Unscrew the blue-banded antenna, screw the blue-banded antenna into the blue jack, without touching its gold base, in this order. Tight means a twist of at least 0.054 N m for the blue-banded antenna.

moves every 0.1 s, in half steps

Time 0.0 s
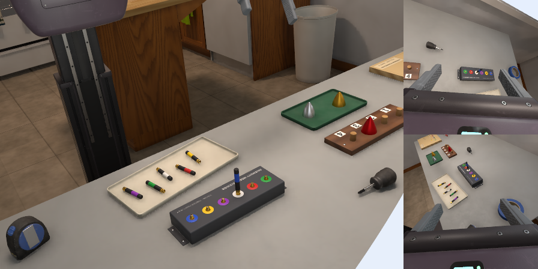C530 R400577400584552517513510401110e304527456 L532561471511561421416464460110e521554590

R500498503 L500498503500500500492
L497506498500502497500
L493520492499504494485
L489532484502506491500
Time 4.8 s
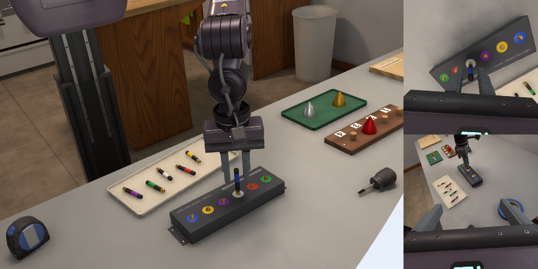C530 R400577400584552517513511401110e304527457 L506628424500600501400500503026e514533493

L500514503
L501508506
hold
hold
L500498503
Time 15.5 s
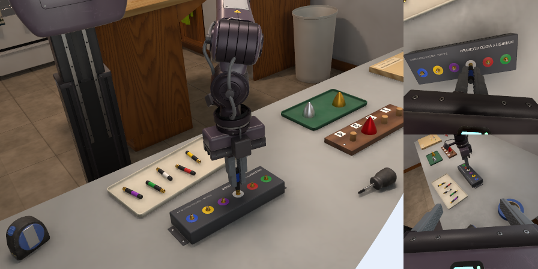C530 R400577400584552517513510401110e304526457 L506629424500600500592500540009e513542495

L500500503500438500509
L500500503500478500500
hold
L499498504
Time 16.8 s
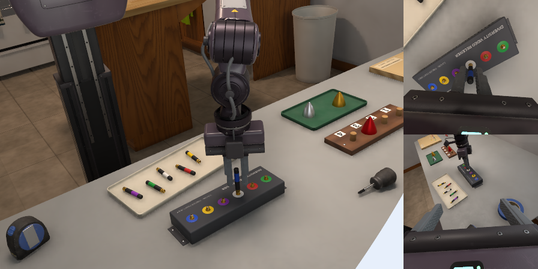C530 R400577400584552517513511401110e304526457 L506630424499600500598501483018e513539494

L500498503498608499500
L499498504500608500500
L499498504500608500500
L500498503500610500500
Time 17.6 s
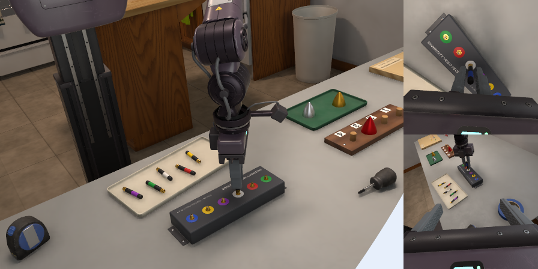C530 R400577400584552517513511401110e304527457 L506629424500600500472500404018e513530492

L500498503499608502500
L498498503499608502500e488474489
L499498504500608500500
L500498503500608500500
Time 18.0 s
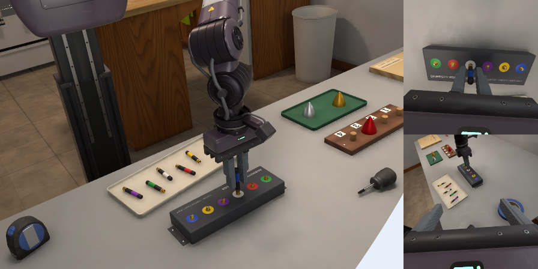C530 R400577400584552517513511401110e304527457 L506629424500600500410500456018e511524490

L502498504498608499500e492492494
L500498503498610499500e494500495
L502498504500608500500e495508494
L500498503500608500500e495508494
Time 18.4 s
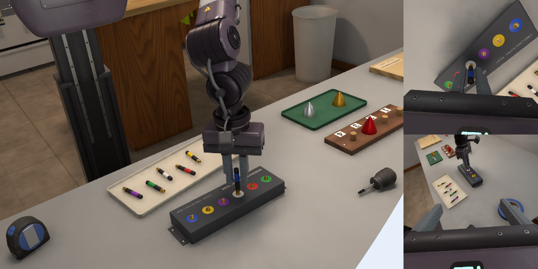C530 R400577400584552517513511401110e304527457 L506629424500600500407500537018e511523490

L502500504500608500500e494506495
L500498503500610500500e492502494
L499498504500610500500e493500492
L499498504500608500500
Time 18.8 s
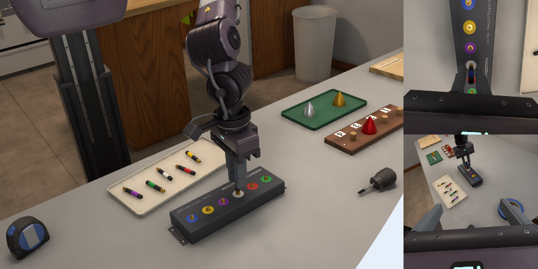C530 R400577400584552517513511401110e304527457 L506629424500600500466500594018e511522490

L500500503499600502500
L502500504499562502500
L502498504500522500500
hold
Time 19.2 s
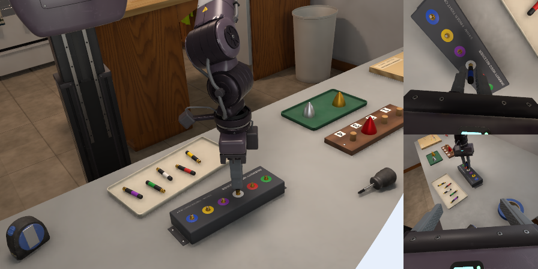C530 R400577400584552517513511401110e304526457 L506630424500600500514500599018e510519489

L500498503500498500482
hold
hold
hold
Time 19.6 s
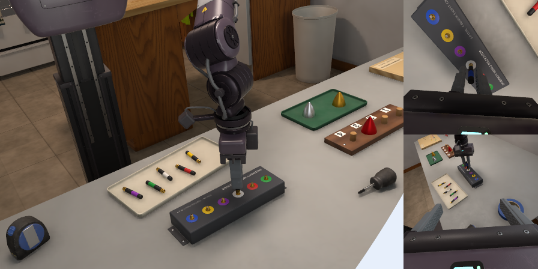C530 R400577400584552517513511401110e304526457 L506629424500600500514500599018e509519489

hold
hold
hold
hold
L500498503500454500500
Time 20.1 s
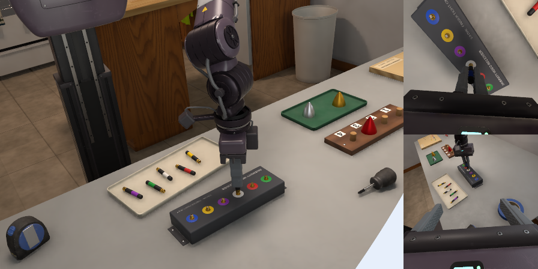C530 R400577400584552517513511401110e304526457 L506629424500600500513500599009e509519489

L500498503500408500500
L500498503500392500500
L500498503500392500500
L500498503500392500500
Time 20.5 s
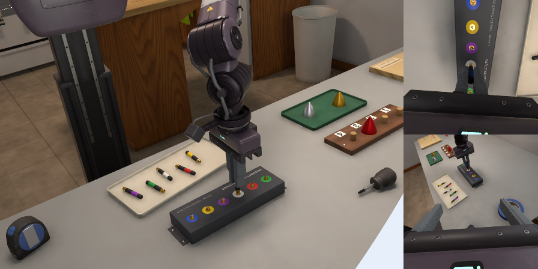C530 R400577400584552517513511401110e304526457 L506629424500600500441500581009e512525490

L500498503499392502500
L500498503499392502500
L500498503500390500500
L500498503500390500500
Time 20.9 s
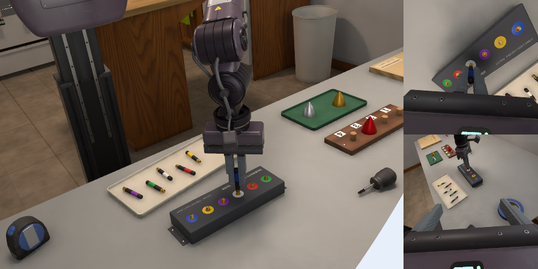C530 R400577400584552517513511401110e304526457 L506629424500600500401500510009e513530492

L500498503500392500500
L502498501500392500500
L502498501499392502500
L502498501499392502500
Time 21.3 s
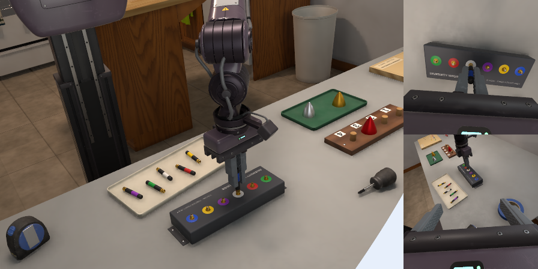C530 R400577400584552517513510401110e304526457 L506629424500600500426500433009e513536493

L502498501500390500500
L502498501500390500500
L502498501500392500500
L500498503500392500500
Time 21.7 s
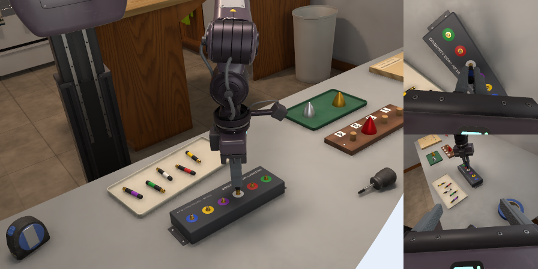C530 R400577400584552517513511401110e304526457 L506629424500600500500500400009e513540494

L500498503500392500500
L500498503499392502500e496508499
L502498504500392500500e495498496
L500498503500390500500e493496492
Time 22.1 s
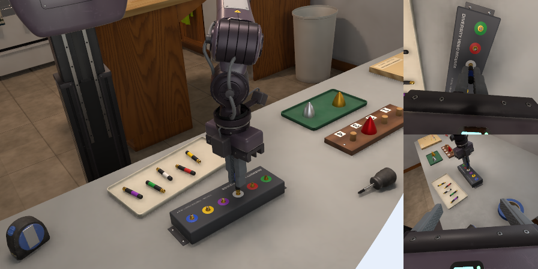C530 R400577400584552517513511401110e304527457 L506629424500600500574500433009e513542495

L500498503500390500500
L500498503500392500500e492502497
L500498503500392500500e494494495
L500498503500392500500e494494495
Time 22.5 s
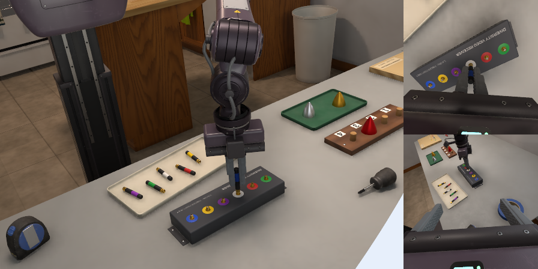C530 R400577400584552517513510401110e304526457 L506629424500600500599500511009e513542495

L500498503500400500510
L500498503500438500509
L500498503500478500500
hold
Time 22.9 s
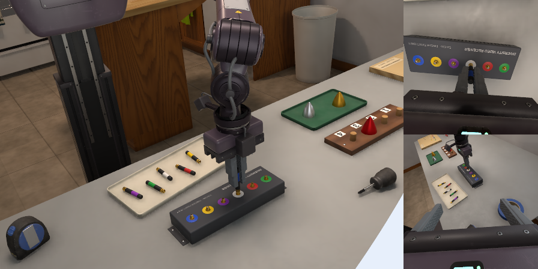C530 R400577400584552517513511401110e304526457 L506629424500600500583500556011e512543495

hold
hold
hold
hold
L501500506497546500500
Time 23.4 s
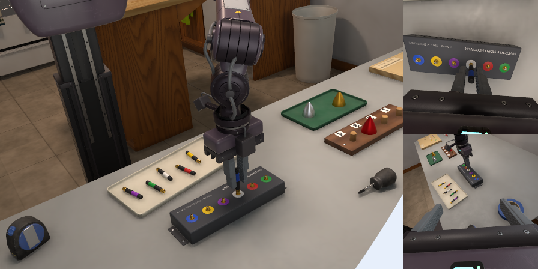C530 R400577400584552517513511401110e304526457 L506629424500600500583500556018e512543495

L501500506497594500500
L501498506500608500500e497478490
L500496503500608500500
L500496503500608500500
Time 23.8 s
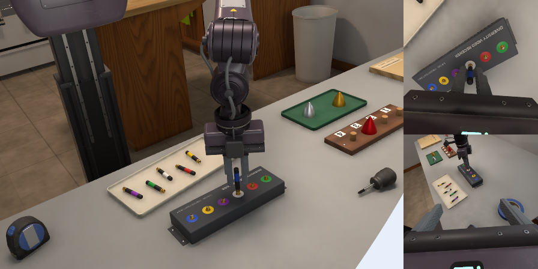C530 R400577400584552517513511401110e304527457 L506629424500600500599500483018e513539494

L500498503500608500500
L499498504500610500500
L499500504498610499500
L500498503498608499500e495476494
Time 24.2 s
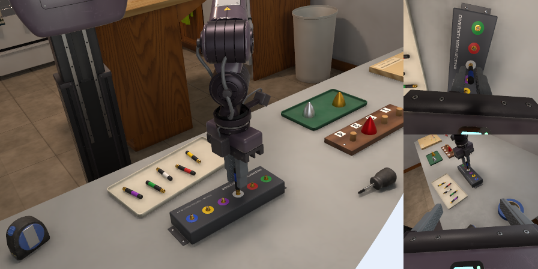C530 R400577400584552517513511401110e304527457 L506629424500600500553500415018e514535493

L502498504500608500500
L500498503500608500500
L500498503500608500500
L500498503500608500500
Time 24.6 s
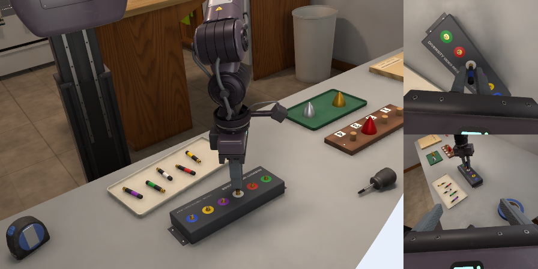C530 R400577400584552517513511401110e304527457 L506629424500600500473500404018e513530492

L500498503499610502500
L501498506499610502500e490472487
L501498506498608499500
L500498503498608499500
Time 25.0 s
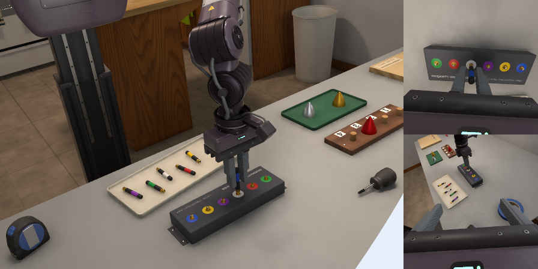C530 R400577400584552517513510401110e304526457 L506629424500600500410500456018e512524490

L500498503500608500500e489496492
L500498503500608500500e494506495
L502500504500608500500e494508498
L502498504499608502500
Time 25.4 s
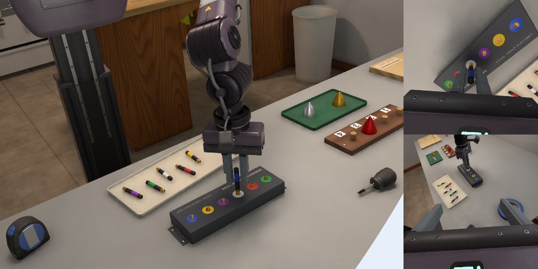C530 R400577400584552517513511401110e304527457 L506629424500600500407500537018e511523490

L500498503499608502500e495504496
L500498503500610500500e492508494
L501500506500608500500e492502494
L500498503498608499500
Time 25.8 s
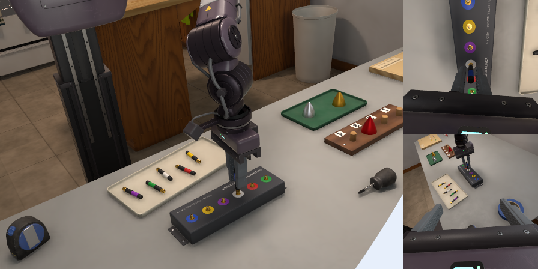C530 R400577400584552517513510401110e304526457 L506629424500600500466500594018e511522490

L500498503500602500500
L500498503500562500500
L499500504500520500500
hold
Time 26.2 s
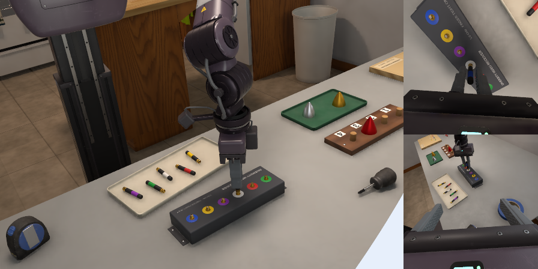C530 R400577400584552517513511401110e304527457 L506629424500600500514500599018e509519489

L502498504500500500482
hold
L500498503
hold
L500498503
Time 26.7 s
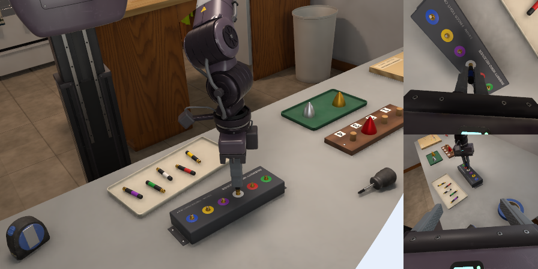C530 R400577400584552517513511401110e304527457 L506629424500600500514500599009e509519489

hold
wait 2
L500498503500454500500
L500498503500406500500
L500498503499392502500
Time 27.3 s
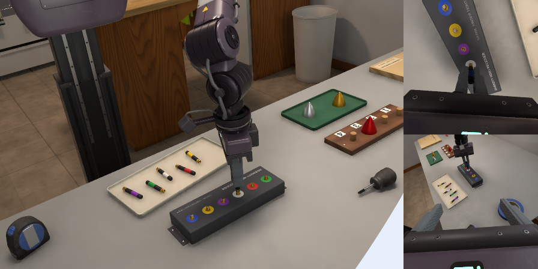C530 R400577400584552517513511401110e304527457 L506629424500600500479500598009e510521489

L500498503499392502500
L500498503500392500500
L500498503500390500500
L500498503500390500500
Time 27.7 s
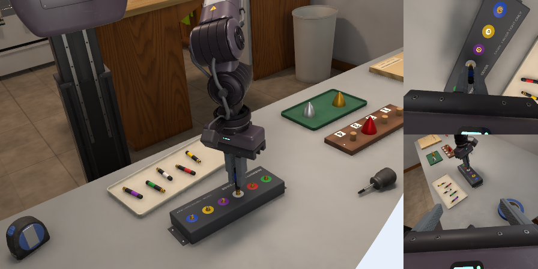C530 R400577400584552517513511401110e304527457 L506629424500600500413500550009e512527491

L500498503500392500500
L502498504500392500500
L502498504500392500500
L502498504500392500500
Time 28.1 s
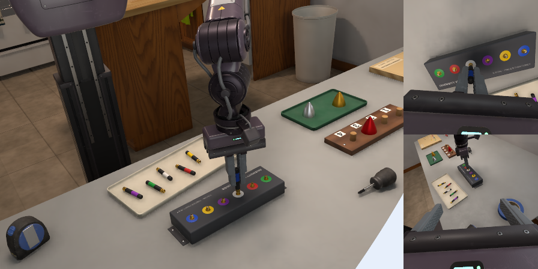C530 R400577400584552517513511401110e304527457 L506629424500600500405500469009e513533493

L502498504500392500500
L502498504500392500500
L502498504500390500500
L502498504500390500500
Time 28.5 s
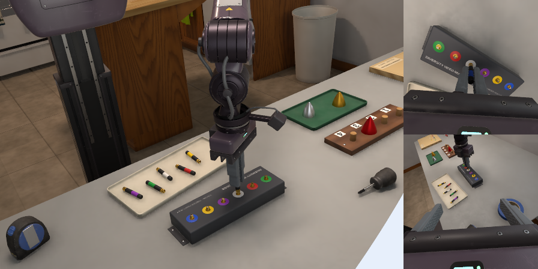C530 R400577400584552517513511401110e304527457 L506629424500600500460500409009e514538494

L502498504500392500500
L502498504500392500500
L502498504500392500500
L502498504500392500500e490506493
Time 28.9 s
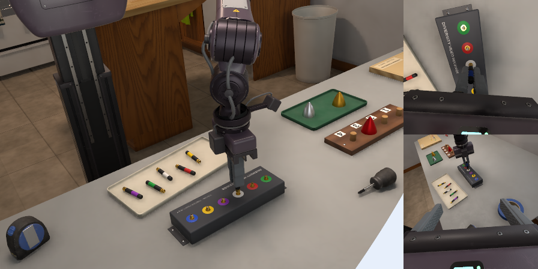C530 R400577400584552517513511401110e304527457 L506629424500600500541500409009e513542495

L502498504500390500500
L502498504500390500500e494498495
L502498504500392500500
L502498504500392500500e493496492
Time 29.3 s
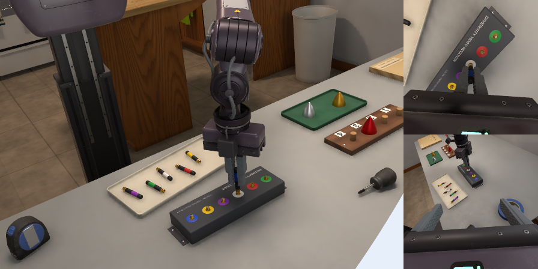C530 R400577400584552517513511401110e304526457 L506629424500600500595500469009e513542495

L502498504500392500500
L501498506500392500500e493498492
L501498506500398500510
L501498506500438500509
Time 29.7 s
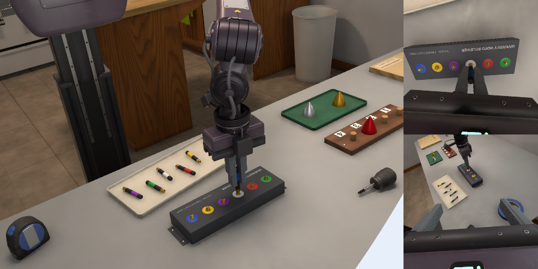C530 R400577399584552517513511401110e304526457 L506629424500600500587500548009e513542495

L501498506500480500500
hold
hold
hold
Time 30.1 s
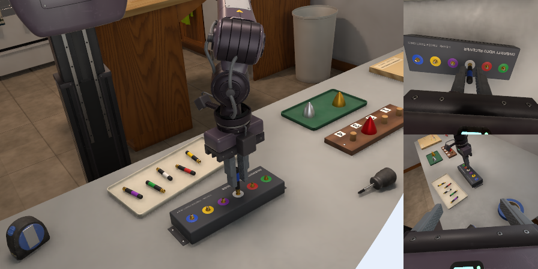C530 R400577400584552517513510401110e304526457 L506629424500600500582500557018e513543496

hold
L499500502
hold
hold
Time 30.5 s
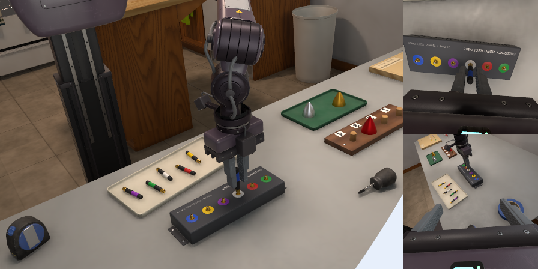C530 R400577400584552517513511401110e304526457 L506629424500600500583500556018e513543495

hold
L499498504500546500500
L499498504500592500500
L500498503499608502500e497478490
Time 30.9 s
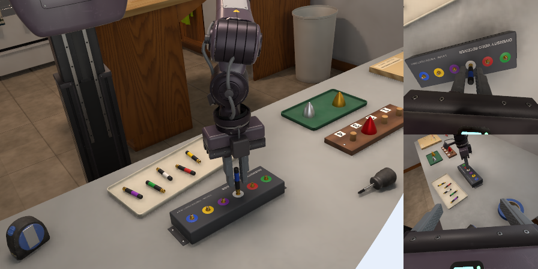C530 R400577400584552517513511401110e304526457 L506629424500600500599500514018e513542495

L500498503499608502500
L500496503498608499500
L500498503498610499500
L502498504500610500500
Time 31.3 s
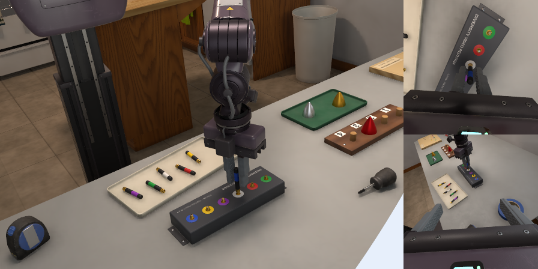C530 R400577400584552517513511401110e304526457 L506629424500600500577500436018e514537494

L499498504500608500500
L499498504500608500500e491476486
L500500503500608500500
L500498503498608499500
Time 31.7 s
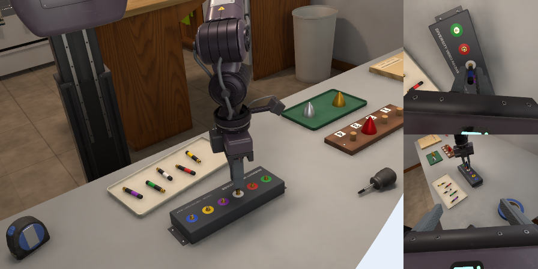C530 R400577400584552517513511401110e304526457 L506629424500600500504500400018e513532492

L499498504498608499500
L502498504500608500500
L500498503499610502500
L500498503499610502500
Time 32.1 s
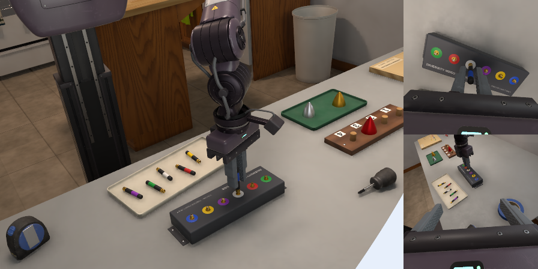C530 R400577400584552517513510401110e304526457 L506629424500600500428500431018e513527491

L502498504500608500500e484474485
L500498503498608499500
L500498503498608499500e489490494
L499498504500608500500e492504497
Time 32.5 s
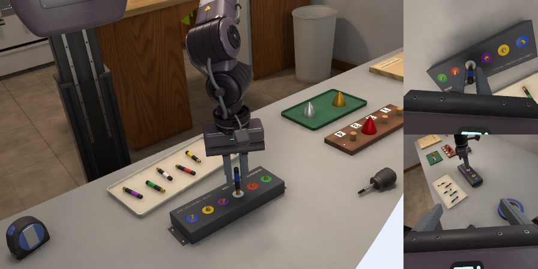C530 R400577400584552517513511401110e304526457 L506629424500600500400500507018e511522490

L502498504500608500500e494504495
L502498504500608500500e494504495
L500498503500608500500e494508495
L500500503500608500500e492506494
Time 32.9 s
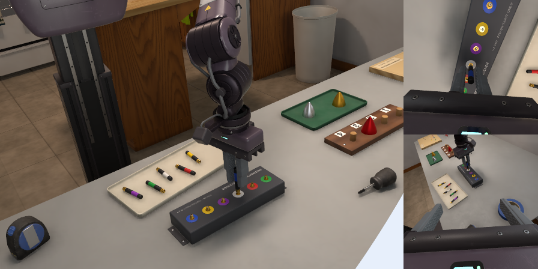C530 R400577400584552517513511401110e304527457 L506629424500600500438500578018e511522490

L500500503500610500500e492502494
Re505504494 L499498504499610502500
L501498506500600500500
L502496501500562500500
